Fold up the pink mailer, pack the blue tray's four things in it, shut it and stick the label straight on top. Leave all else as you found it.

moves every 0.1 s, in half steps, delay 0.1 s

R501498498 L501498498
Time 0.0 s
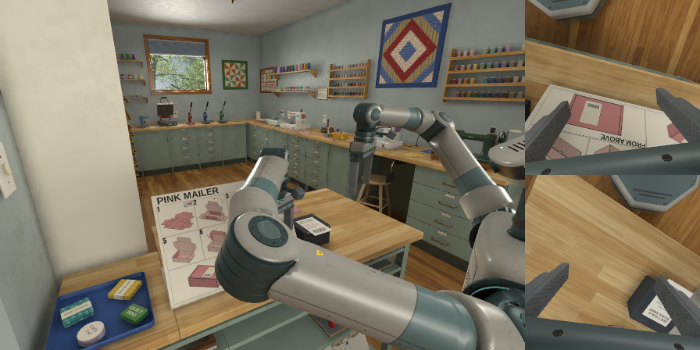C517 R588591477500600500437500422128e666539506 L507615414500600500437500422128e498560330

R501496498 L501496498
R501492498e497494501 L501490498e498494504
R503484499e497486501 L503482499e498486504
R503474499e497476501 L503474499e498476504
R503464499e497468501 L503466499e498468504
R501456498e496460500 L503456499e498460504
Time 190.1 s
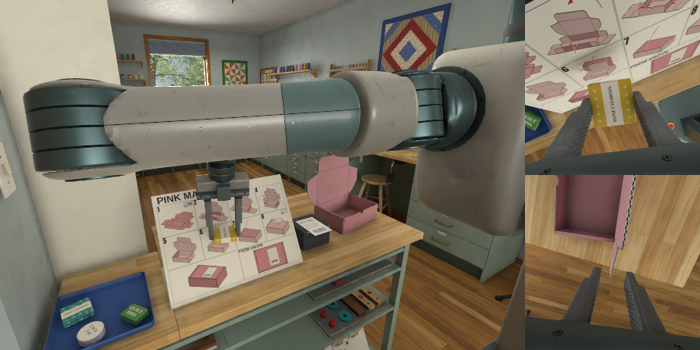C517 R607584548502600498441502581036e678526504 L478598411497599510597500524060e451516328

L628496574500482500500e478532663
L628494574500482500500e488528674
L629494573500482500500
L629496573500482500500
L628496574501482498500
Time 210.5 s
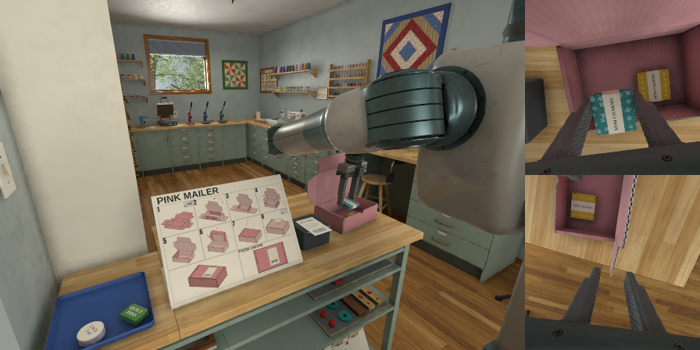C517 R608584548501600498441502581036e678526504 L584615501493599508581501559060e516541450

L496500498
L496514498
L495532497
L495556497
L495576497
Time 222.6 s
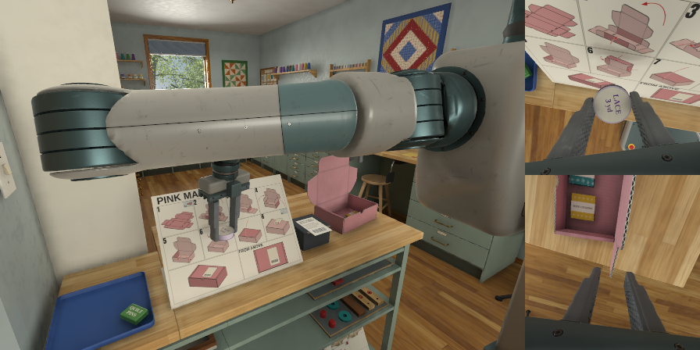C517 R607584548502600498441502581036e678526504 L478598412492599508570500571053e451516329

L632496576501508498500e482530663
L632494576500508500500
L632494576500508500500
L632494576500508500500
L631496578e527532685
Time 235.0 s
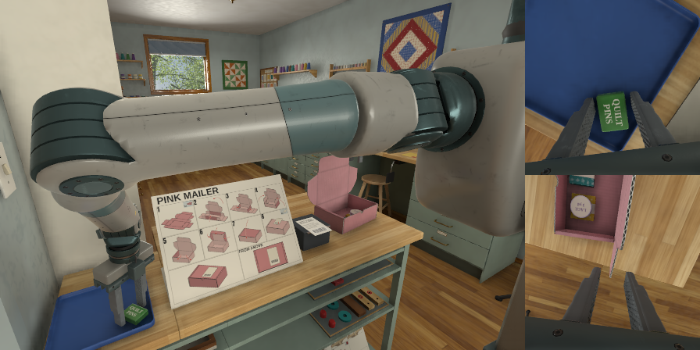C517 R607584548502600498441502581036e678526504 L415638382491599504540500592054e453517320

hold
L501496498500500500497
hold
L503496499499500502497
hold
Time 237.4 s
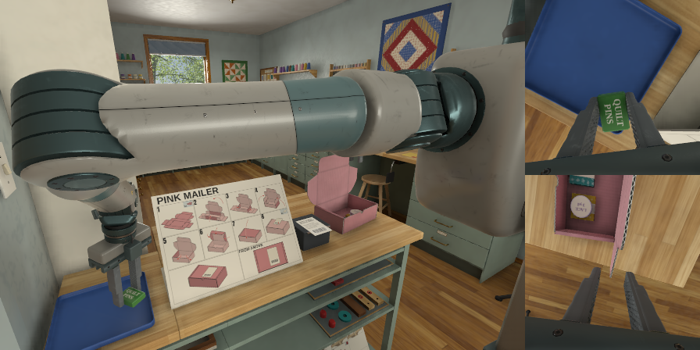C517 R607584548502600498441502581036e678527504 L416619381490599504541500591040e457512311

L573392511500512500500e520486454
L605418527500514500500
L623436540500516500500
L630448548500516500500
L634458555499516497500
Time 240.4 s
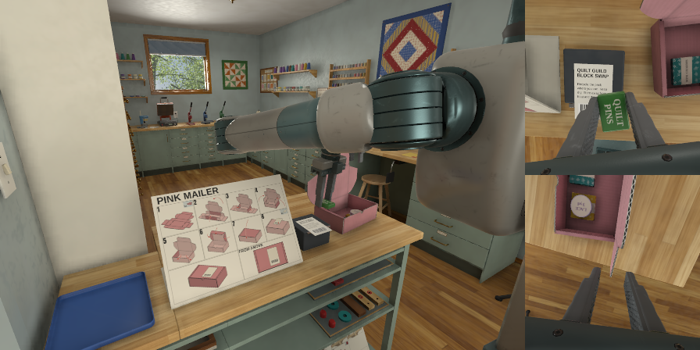C517 R608584548502600498441502581036e678526504 L557603473493599507579501562040e485533433

L598528604501506498500
L596536603
L593546601
L584548593
L567542577
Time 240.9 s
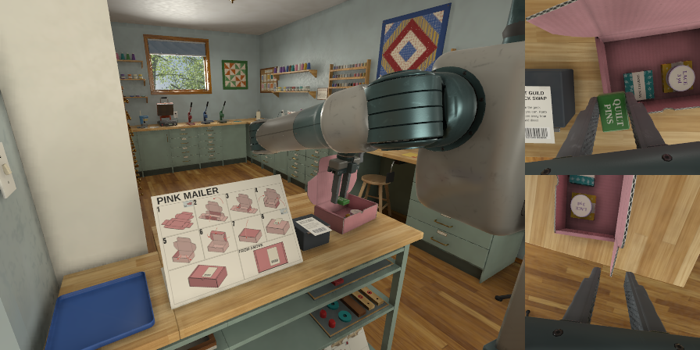C517 R608584549501600498441502581036e679526504 L577611494494600507580501560040e507538447

L547530554
L523518529
hold
hold
hold
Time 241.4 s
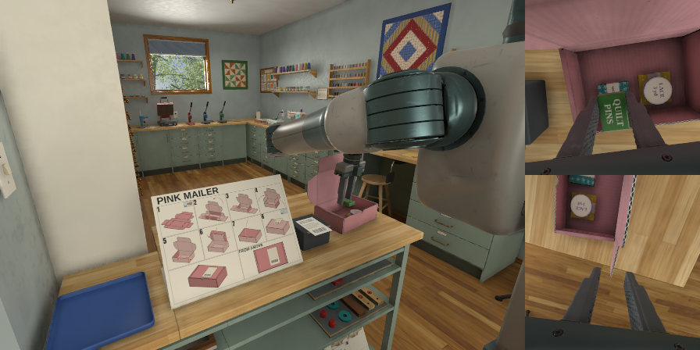C517 R608584548501600498441502581036e678526504 L583615501494600507580500560040e515540450

L498498499502500501500
L499502497
L502520496502502501500
L503542495
L503570495502502501500
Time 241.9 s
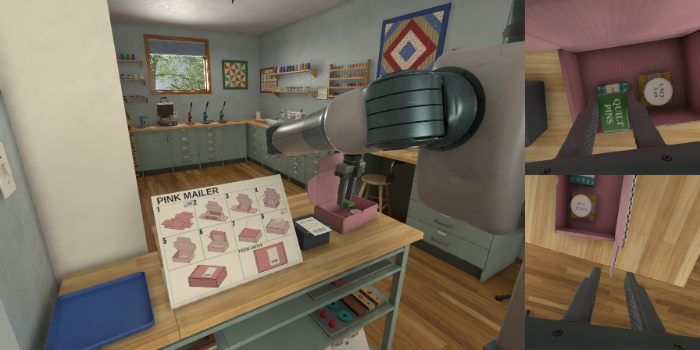C517 R608584549501600498441502581036e679526504 L583618501493599508581500559040e516541450

L500588496
L497584496
L497566496
L499538497
hold
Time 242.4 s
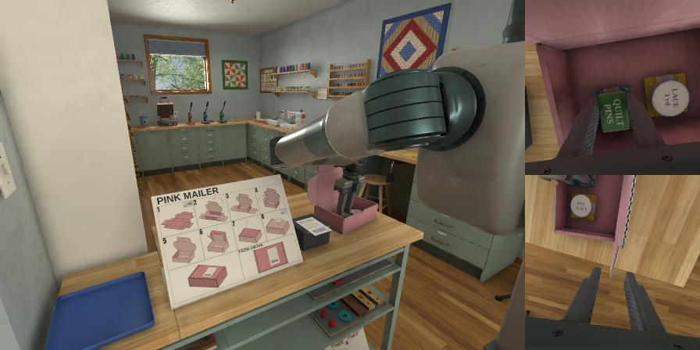C517 R608584549501600498441502581036e678526504 L583633501493599509581501559040e518550448

L499506497
hold
hold
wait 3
L498496495
L496498494
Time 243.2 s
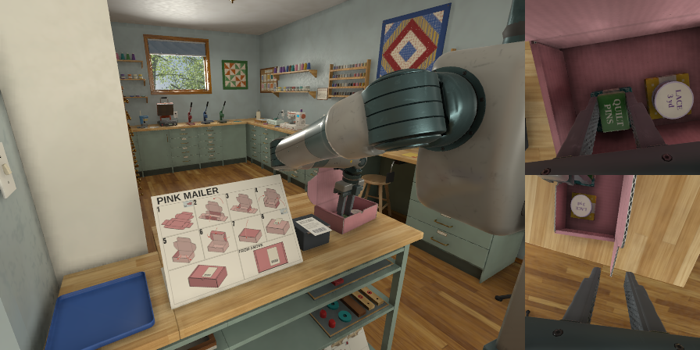C517 R608584549501600498441502581036e678526504 L583634501493599509581500559040e518550448

hold
L497498496
hold
hold
L499498497500500500513
hold
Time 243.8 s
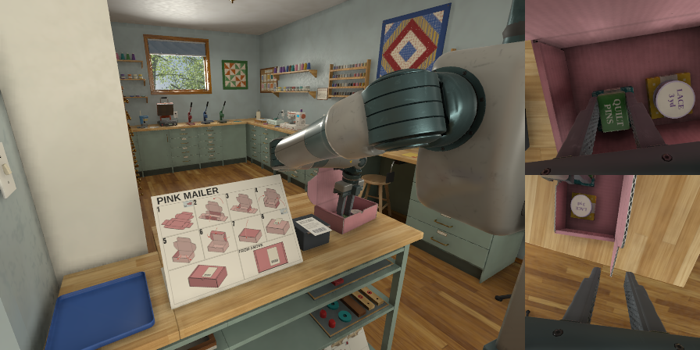C517 R608584549501600498441502581036e678526504 L583634501493599509581500559051e518550448

hold
hold
L499490497
L499468497
L499440497
L499406497
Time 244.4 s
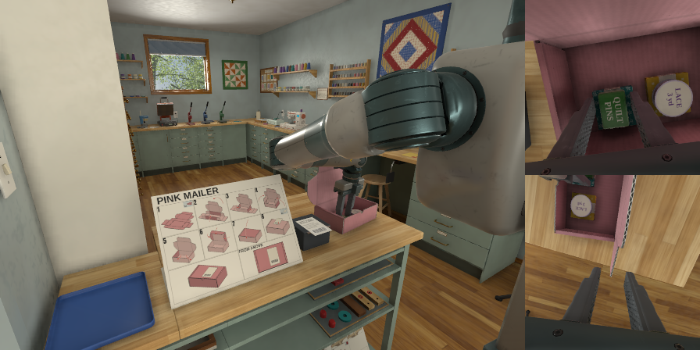C517 R608584549501600498441502581036e678526504 L583630501493599509581500559053e517548448

L495392493500504500500e479438512
L481404484500512500500e466440506
L461424470499524502500
L438430454496538503500
L420424445496550504500
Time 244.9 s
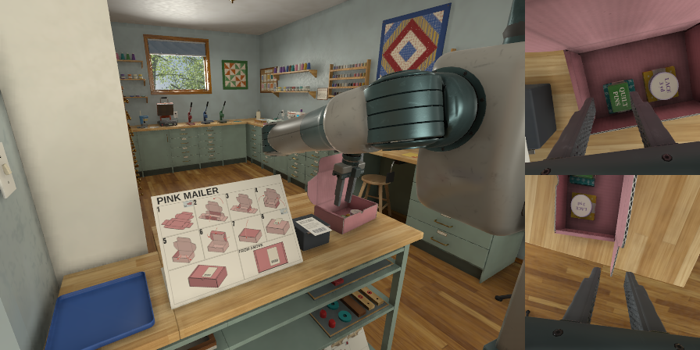C517 R608584549501600498441502581036e678526504 L578612497493599510587501549053e509537448

L411418445494558504500
L409418453493566501500
L416424472489572499500
L424432491487576496500
L433440509484578492500
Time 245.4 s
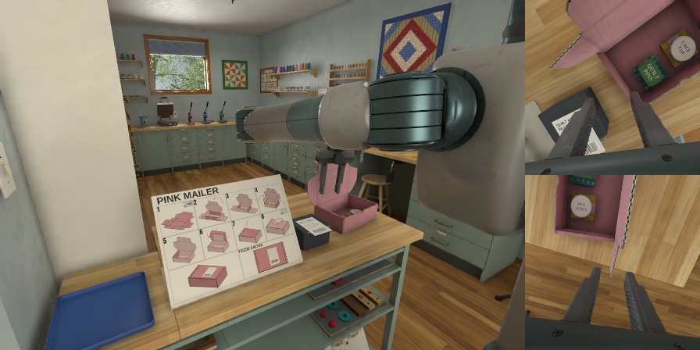C517 R608584548501600498441502581036e679526504 L561597490497600507600503506053e491525440

L439444524485578490500
L443448530483578489500
L447452532487580491500
L455458536490580493500
L468464542497578496500
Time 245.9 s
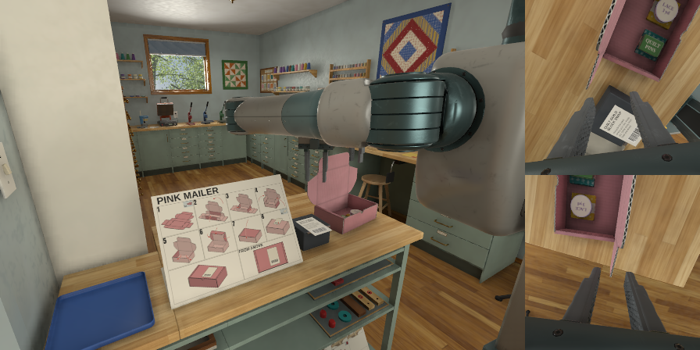C517 R608584548501600498441502581036e679526504 L549587496504600496588494453053e487519437

L483474548504574502500
L494484544509564504500
L500490536511550505500
L502494523509534504500
L501496512
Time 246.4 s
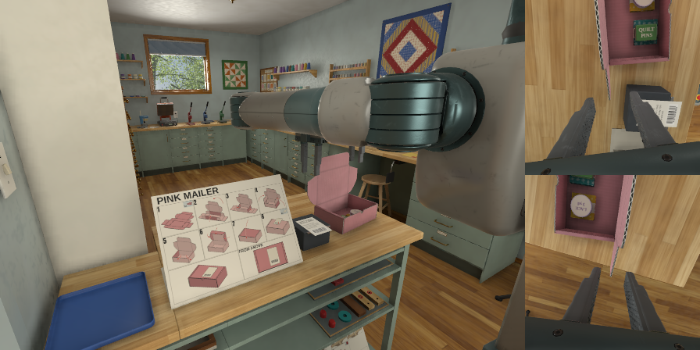C517 R608584549501600498441502581036e679526504 L547584504501600498561498421053e491516440

hold
hold
hold
hold
R500514496502504501500 L503514495498498499497
R502532492502508501500 L505532494498494499500
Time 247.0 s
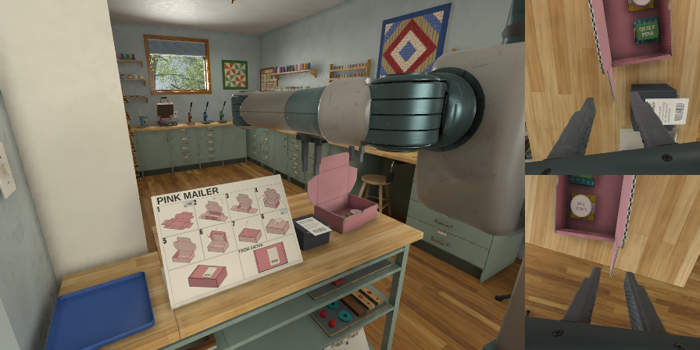C517 R608584548501600498442502581036e679526504 L547584505501600499559499419051e491516440

R502552492 L505552494498494499497
R502562492499506502500 L503562495500496500497
R500564496 L501562494500498500497
R500556496 L500556496500498500497
R500538496 L500538496500500500497
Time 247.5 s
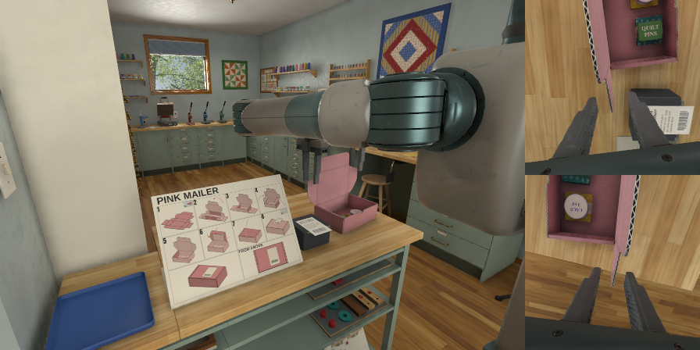C517 R608596548500600498445502583036e680533503 L548596504501600498561498421044e492523441

L499520497500500500497
L501504498500500500497
L502500496500500500497
R499498497 L502498496500500500497
hold
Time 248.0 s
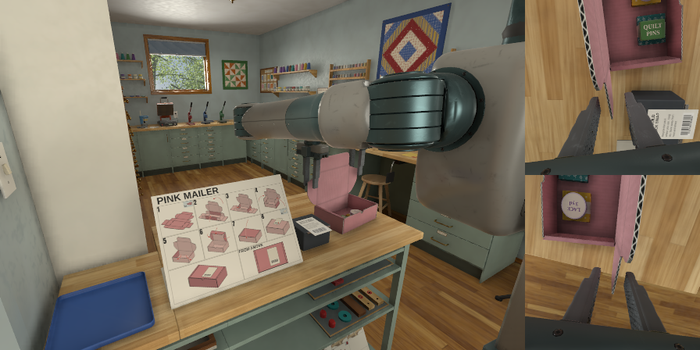C517 R608599548500600498445502583036e680534503 L548598504501600498561498421036e492525441

L499498497
hold
R496496496
hold
hold
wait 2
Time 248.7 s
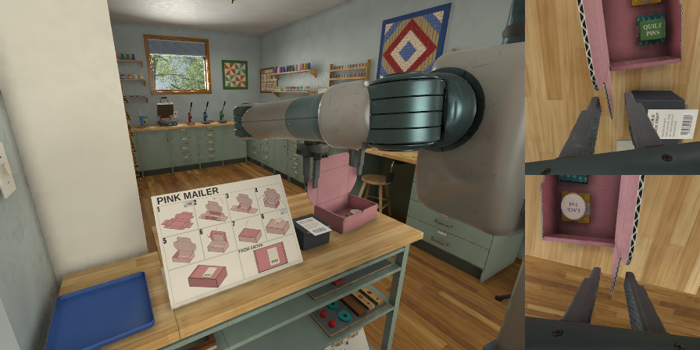C517 R607599547500600498445502583036e680534503 L548598504501600498561498421036e492525441

R499496497502500501496 L499498497503500499496
hold
L499498497500500500496
R500498496501500498496
L501498498500500500496
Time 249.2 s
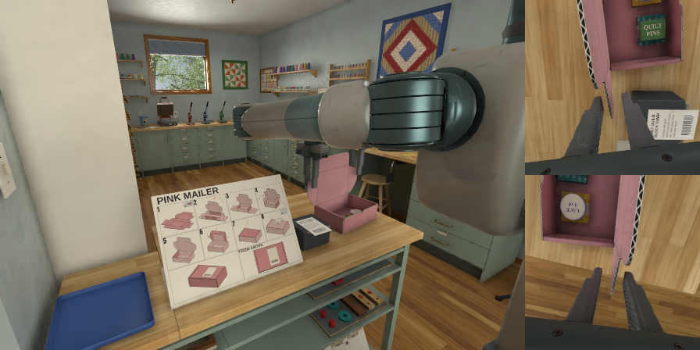C517 R607598547500600499445501583028e680534503 L548598504501600498561498421029e492525440

R499498497500500500496
R499498497500500500500 L500498496500500500496
R499498497500500500496 L500498496
L500498496500500500496
R501498498500500500496
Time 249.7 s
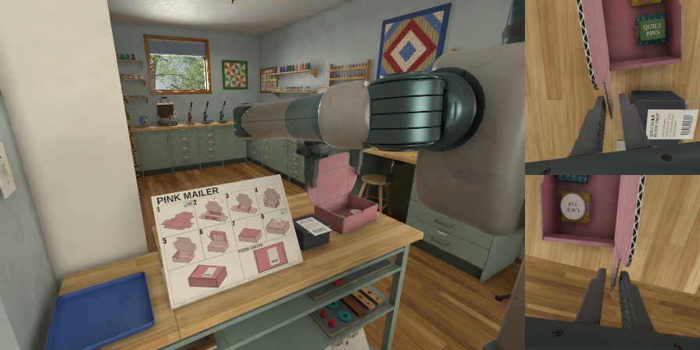C517 R607599547501600499445501583020e680534503 L548598504501600498561498421017e492525440

L499498497500500500496
R501496498500500500496
L499498497500500500497
R499498497500500500497
L501498498500500500497
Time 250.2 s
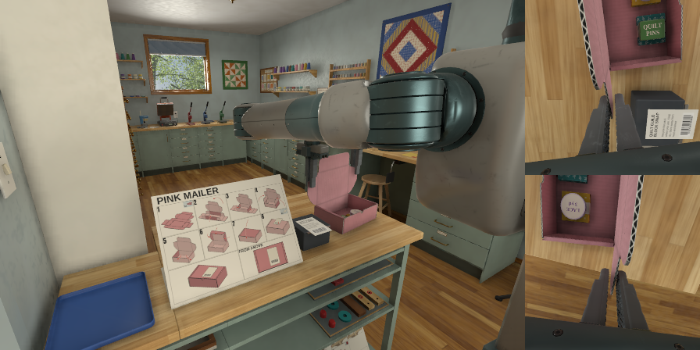C517 R607598548501600499445501583008e680534503 L548598504501600498561498421009e492525440

R500498496500500500497
L501498498500500500497
R500498496500500500497
hold
L499498497500500500506
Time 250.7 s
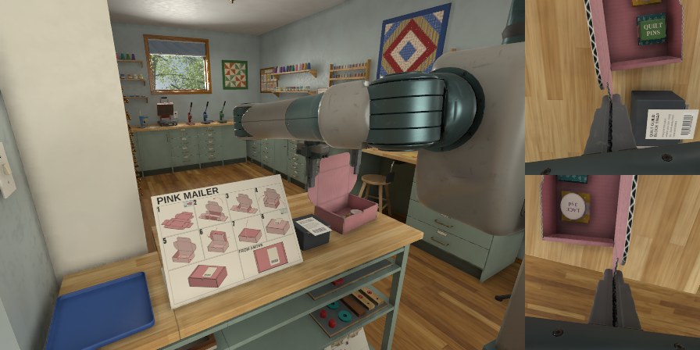C517 R608599547501600499445501583002e680534503 L548598504501600498561498421002e492525440

R499498497500500500506
hold
R500498496502504501500 L503498495500494500500
R504498488504518502500 L505498489502482501500
R507498481504538502500 L512498484504462502500
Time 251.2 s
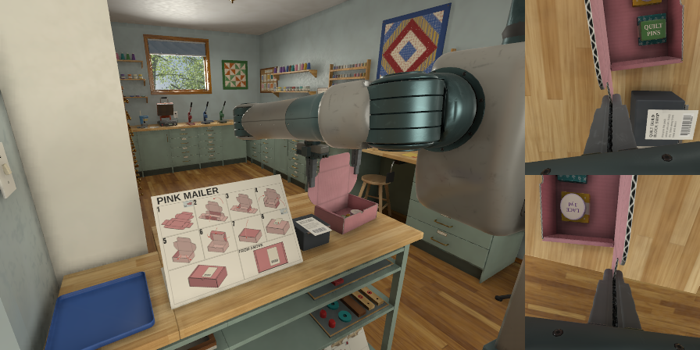C517 R608599547500600499447501585002e680534503 L548598504500600499563499423002e492525440

R510498471502564501500 L520498478504436502500
R509498464502584501500 L528498478502414501500
R507498459500598500500 L535498479500398500500
R500498455500606500500 L539498484501390498500e517508511
R493498454498610499500 L544498488501388498500
